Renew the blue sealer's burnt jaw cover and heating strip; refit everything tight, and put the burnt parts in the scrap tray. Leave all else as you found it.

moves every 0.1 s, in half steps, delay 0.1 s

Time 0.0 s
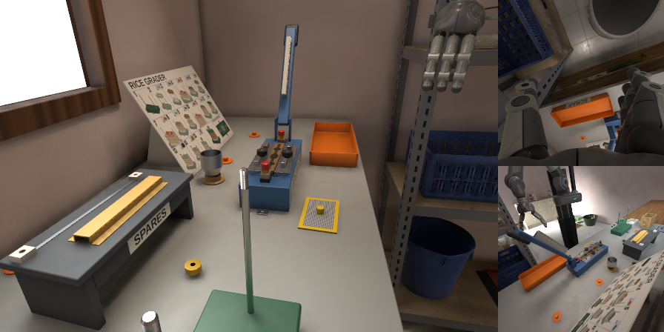C523 R626528454500600500440500420152t500408676i530590678m500590678r470590678e639384391

hold
B501500504
B505500515
B509500529
R494500499 B514501543
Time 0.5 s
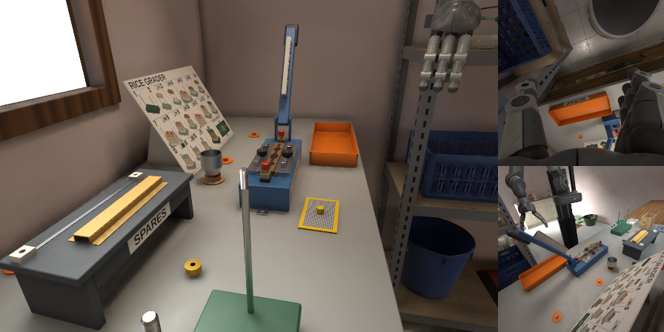C523 R619528454500600500444500417152t500408676i530590678m500590678r470590678e634384392

B517501554
R496500499 B520501561
B522501567
B523502572
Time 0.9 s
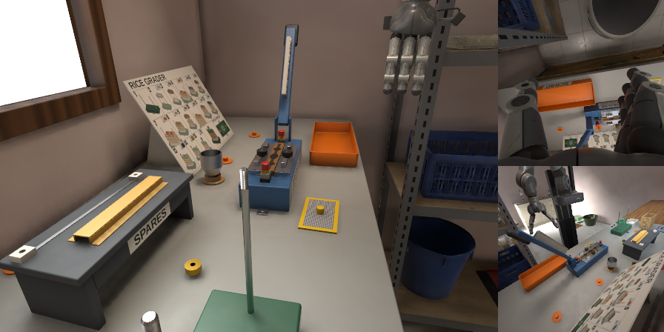C523 R588528450500600500460500408152t500408676i530590678m500590678r470590678e615384392

B523502572
B522501567
B520501561
B517501554
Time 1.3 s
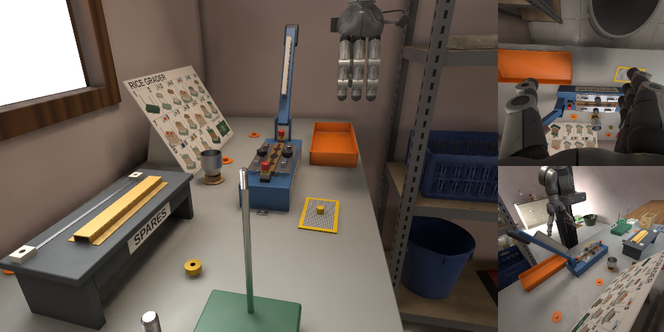C523 R556529438500600500480500402152t500408676i530590678m500590678r470590678e594384387

B514501543
B510501530
R504500503 B505500516
hold
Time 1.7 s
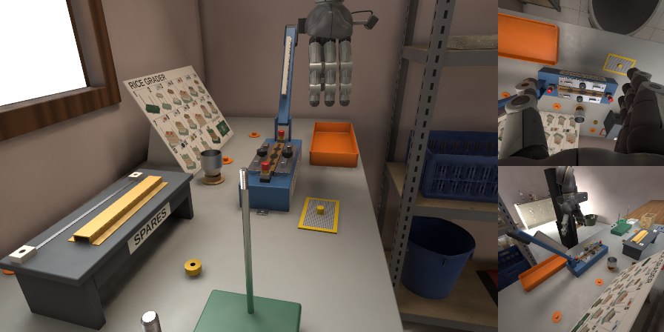C523 R541529431500600500490500400152t500408676i530590678m500590678r470590678e585384384

hold
hold
hold
hold
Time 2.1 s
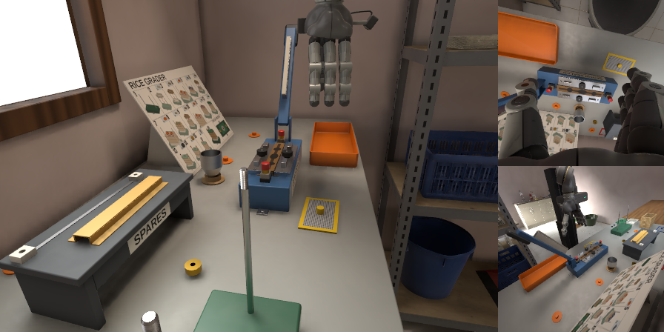C523 R542529431500600500490500400152t500408676i530590678m500590678r470590678e585384384

R502508500e500508500
R500520500e500522500
R500534500e500534500
R500546500e497542504
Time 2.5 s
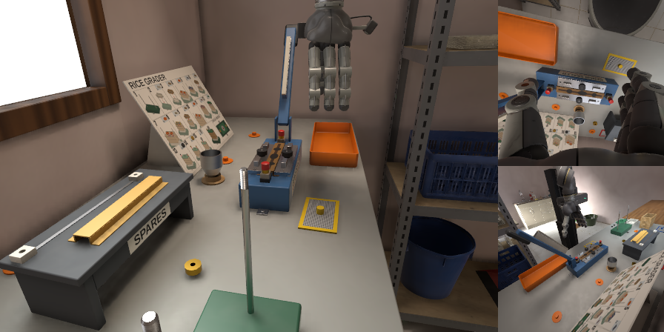C523 R542533431500600500490500400152t500408676i530590678m500590678r470590678e585388384

R500552500e495546505
R500546500e498542502
R500538500e500538498
R500536500e502538498
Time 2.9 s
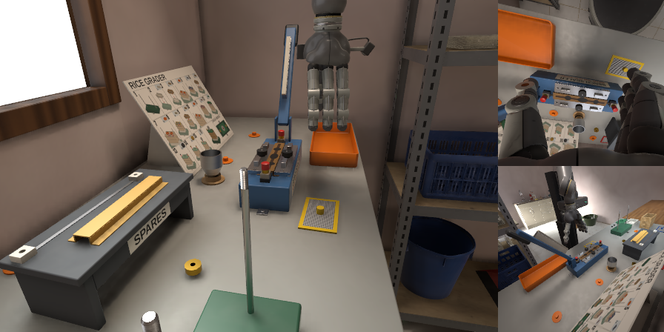C523 R542544431500600500490500400152t500408676i530590678m500590678r470590678e584398385

R500538500e502540500
R500540500e500540500
R500538500e500540500
R500540498e500540500
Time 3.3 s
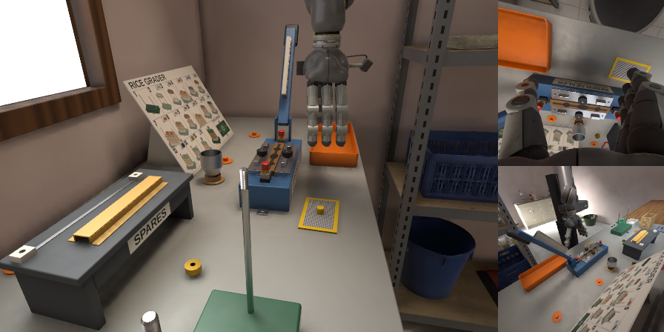C523 R542553431500600500490500400152t500408676i530590678m500590678r470590678e584407385

R500536500e500538498
R500528500e505534493
R500514500e505520493
hold
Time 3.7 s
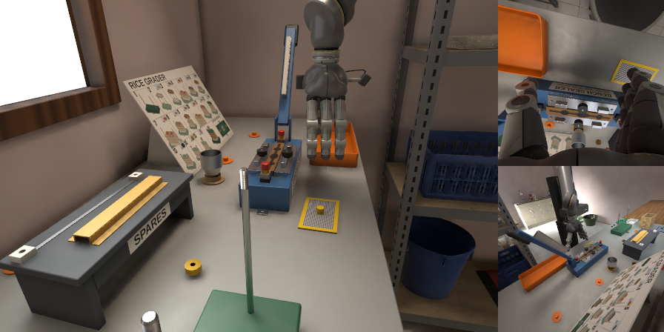C523 R542559431500600500490500400152t500408676i530590678m500590678r470590678e585414384

hold
R500502500
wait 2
Ri500504499r500504499
Ri500514494r500514494
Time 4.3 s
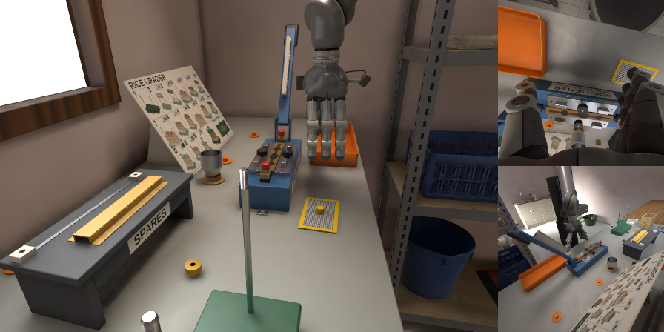C523 R542558431500600500490500400152t500408676i530591678m500590678r470591678e585414384

Ri500522488r500522488
Ri500520488r500520488
Ri500516489r500516489
Ri500514489r500514489
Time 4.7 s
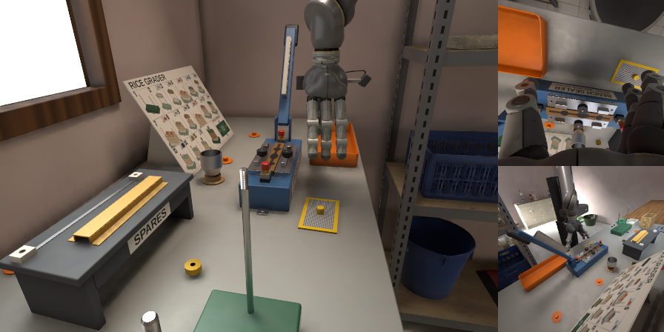C523 R542559431500600500490500400152t500407676i530614666m500590678r470614665e585414384

Ri500511491r500511491
Ri500507494r500507494
Rt500502500m500499500
R500496500500506500500t500510500m500490500
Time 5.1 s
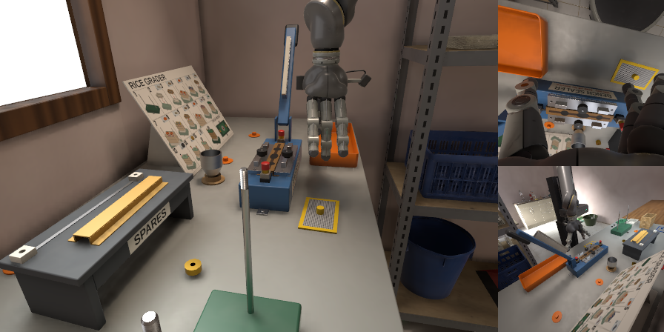C523 R542559431500600500490500400152t500408676i530624657m500590678r470624657e585414384

R500490500500514500500t500512500m500488500
R498486500500522500500t500511499m500489499
R498484498500530500500t500509499m500490499
R498484498500534500500t500507500m500489500
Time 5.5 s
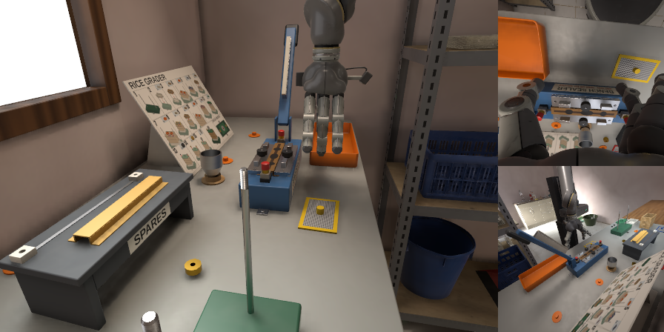C523 R542556431500600500474500404130t500421676i530625657m500575678r470625657e585413381

R498486498500536500500t500507500m500488500
R496486497500538500500t500507500m500488500
R496486497500536500500t500507500m500488500
R497488495500536500500t500507500m500488500
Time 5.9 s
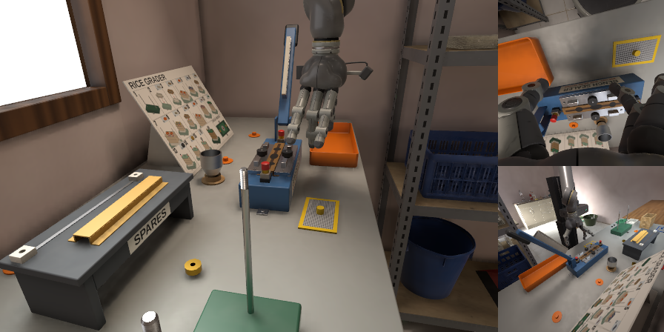C523 R541553430500600500447500415108t500429676i530625657m500561678r470625657e584411378

R495488495500536500500t500508499m500488500
R493488495500536500500t500509500m500488500
R493488495500536500500t500509500m500488500
R493488495500536500500t500510500m500489500
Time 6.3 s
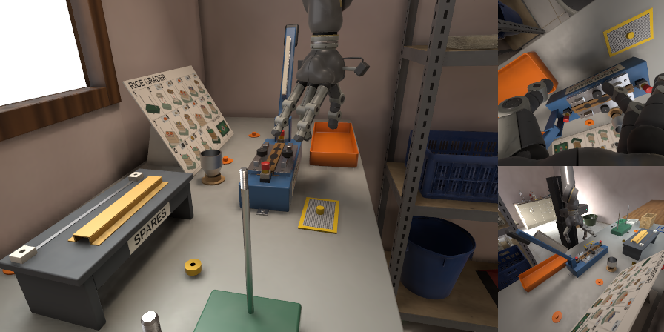C523 R540550429500600500428500431088t500437676i530625657m500548678r470625657e584411376

R493490493500536500500t500510500m500495500
R493490493500536500500t500510500m500496500
R491490493500536500500t500509500
R489492492500536500500t500511500
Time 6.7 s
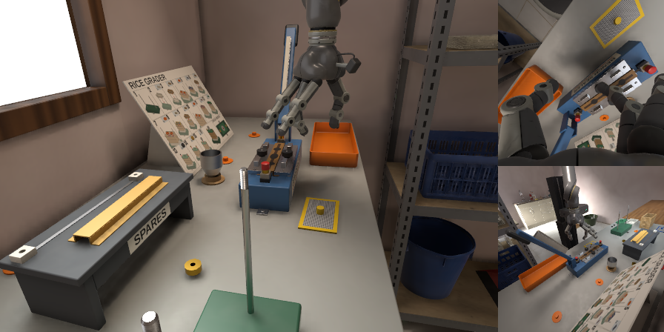C523 R538548428500600500410500457068t500449676i530625657m500540678r470625657e582409372

R489494492498536500500t500501500m500498500
R491494493498536500500t500509499i500496503m500483497r500496503
R491494493500536500500t500505500i500500501m500499500r500500501
R489492492500536500500
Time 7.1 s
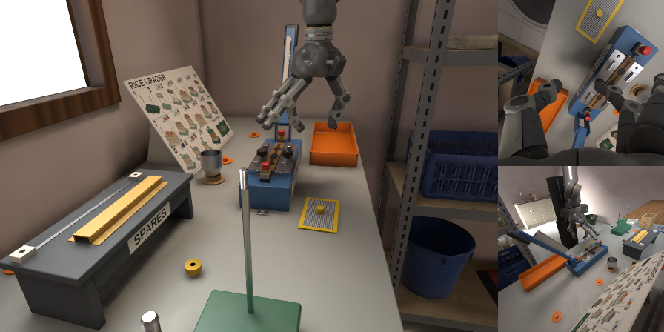C523 R536546426500600500401500485051t500456676i530622659m500530677r470622659e581409370

R487494492500536500500t500503500m500508501
R489496492500538500500
R489496490500536500500
R489496490500536500500
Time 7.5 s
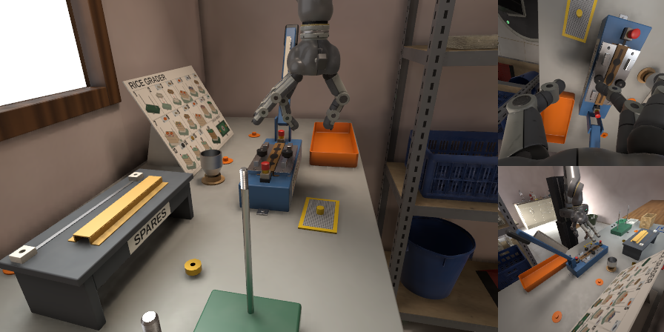C523 R533545424500600500401500514056t500459676i530624657m500538678r470624657e579409367

R489496490500536500500
R489496492500536500500
R489498492500536500500
R489498490500536500500
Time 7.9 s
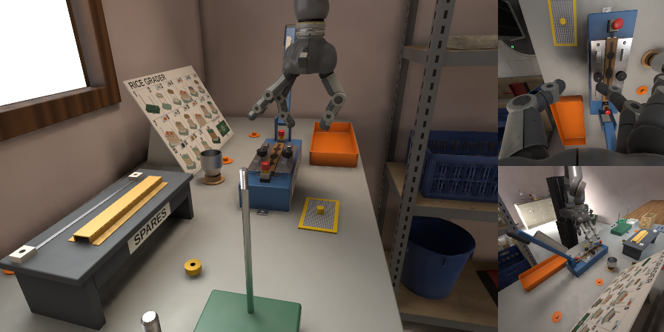C523 R531544422500600500407500538056t500459676i530624657m500538678r470624657e578409365

R487498490500536500500
R489498492500536500500
R489498490500536500500
R489498490500536500500
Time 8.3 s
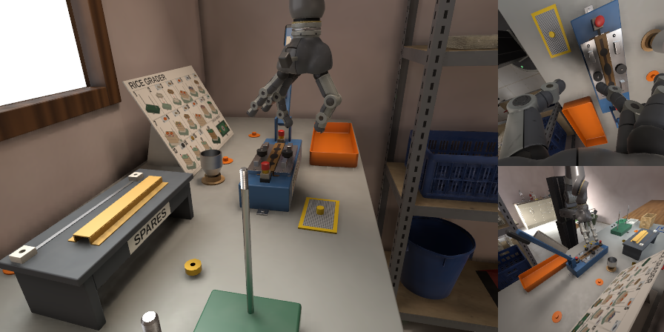C523 R528544420500600500424500565056t500459676i530624657m500538678r470624657e575409362

R487500490500536500500
R487500490500536500500
R489500492500536500500
R489498492500536500500
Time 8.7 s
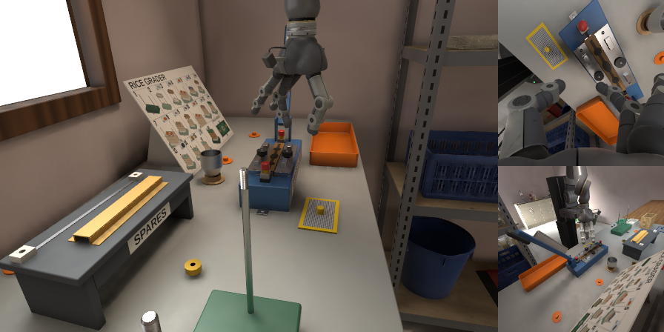C523 R525544418500600500446500584056t500459676i530624657m500538678r470624657e573410360

R489500490500536500500
R491500493500524500500
R496500497500510500500
hold
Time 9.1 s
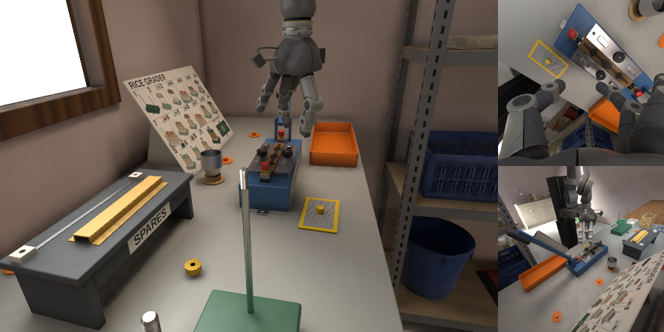C523 R524544417500600500463500593056t500459676i530624657m500538678r470624657e571410358

hold
R494500497500514500500
R491500493500530500500
R489500490500536500500
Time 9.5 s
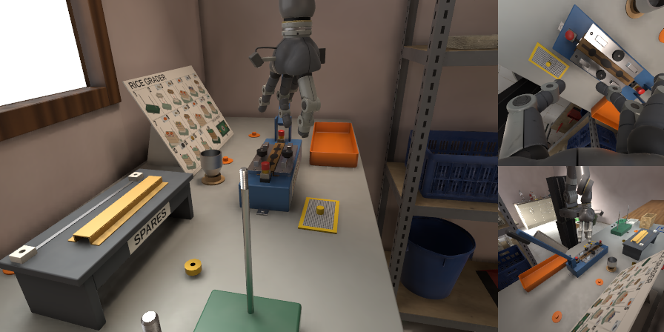C523 R523544416500600500474500596056t500459676i530624657m500538678r470624657e570411357

R487500490500538500500
R487500490500538500500
R489500490500536500500
R489500490500536500500
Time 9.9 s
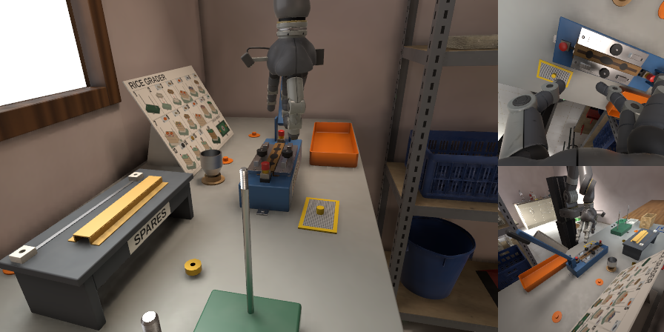C523 R520544414500600500503500600056t500459676i530624657m500538678r470624657e568411355

R489500490500536500500
R489500492500536500500
R487500492500536500500
R489500492500536500500
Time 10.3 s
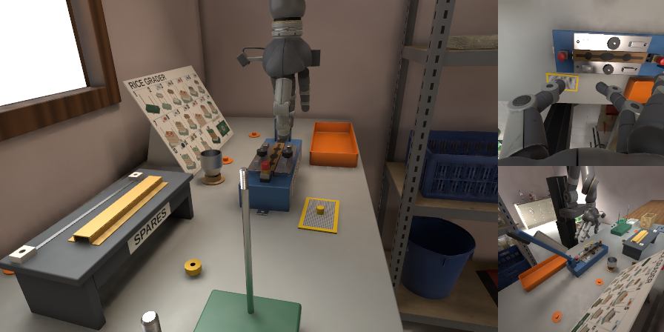C523 R517544412500600500531500595056t500459676i530624657m500538678r470624657e565412352

R489502490500536500500
R487502490500536500500
R487500490500536500500
R489500490500536500500
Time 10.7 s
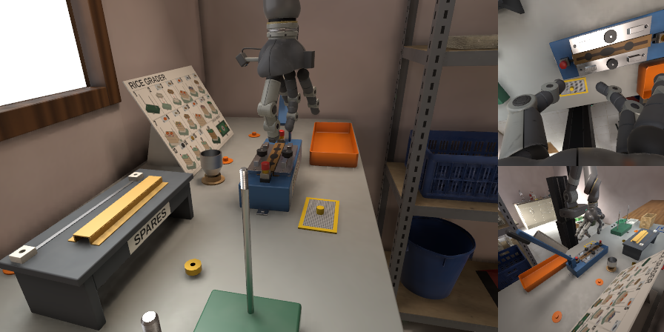C523 R515544410500600500557500582056t500459676i530624657m500538678r470624657e562414349

R489500490500536500500
R489502492500536500500
R487502490500536500500
R489502492500536500500
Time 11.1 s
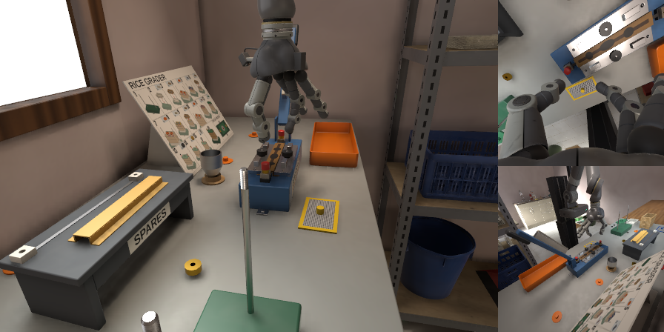C523 R512544408500600500578500563056t500459676i530624657m500538678r470624657e560415345

R489500490500536500500
R489502492502536500500
R489502492502536500500
R487502490500536500500
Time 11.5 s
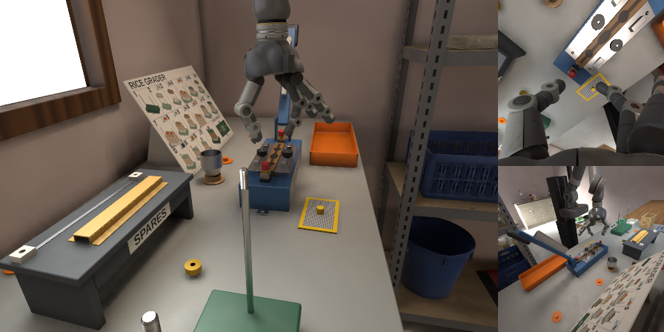C523 R510545406500600500592500538056t500459676i530624657m500538678r470624657e557417341

R489502492500536500500
R489504490500536500500
R489504492500534500500
R489506492500526500500
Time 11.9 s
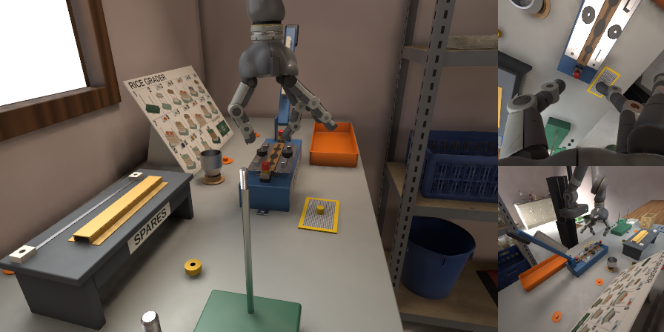C523 R507545404500600500599500511056t500459676i530624657m500538678r470624657e553419337

R491510493500518500500
R495514495
R498516498500502500500
R502512500
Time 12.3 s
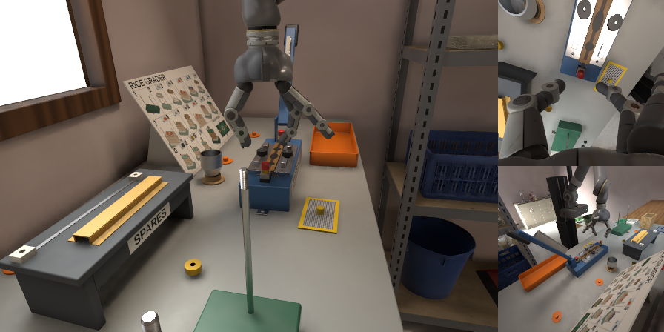C523 R506548403500600500600500503056t500459676i530624657m500538678r470624657e551422336

hold
R500500500
hold
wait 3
R500512500t500505500m500495500
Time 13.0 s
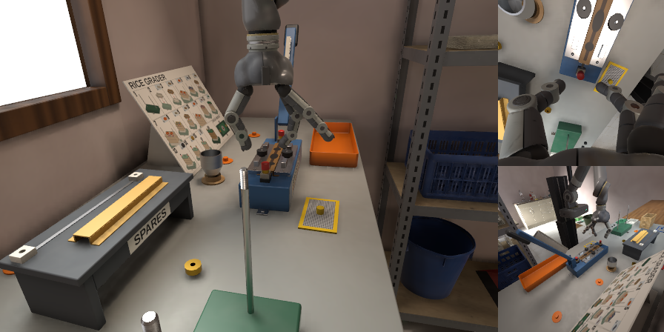C523 R506549403500600500600500503056t500459676i530624657m500538678r470624657e551422336

R500524500
R500526502t500505500
R500524502t500505500m500495500
R500522500t500505500m500495500
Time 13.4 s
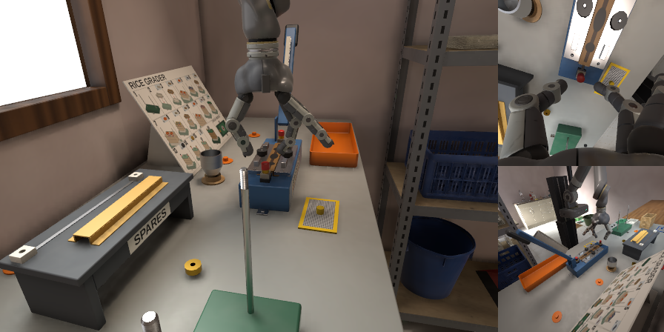C523 R506553403501600500600499503048t500463676i530624657m500534678r470624657e549424337

R500520500t500505500m500495500
R500518500t500505500m500495500
R500518500t500505500m500495500
R500514500t500505500m500495500
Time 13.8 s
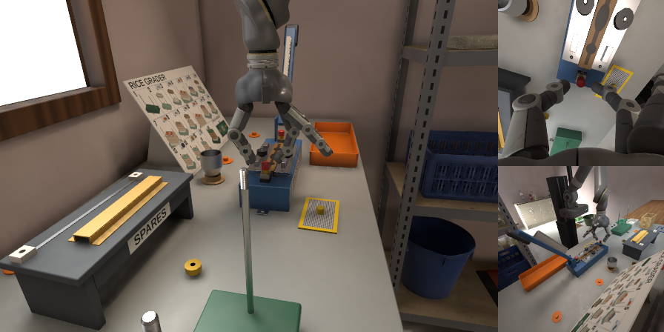C523 R506558403501600500600499503035t500469676i530624657m500528678r470624657e546427338

R500512500t500505500m500495500
R502510500t500505500m500496500
R502506500t500505500m500496500
R500502500t500505500m500496500
